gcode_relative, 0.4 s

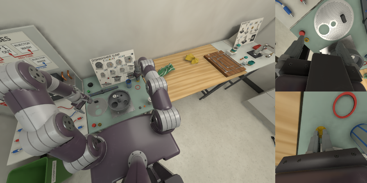R 591 -252 882, 0 0 -100, -47 88 0, 12. L 385 246 1020, -1 0 -100, 71 -70 0, 94. Base. Camera 7 -24 1687, 47 -18 -86, -36 -93 0

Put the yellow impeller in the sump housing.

T1 G91 G1 X-11.1 Y7.8 Z18.5 A0.0 B0.0 C0.0 S0.4
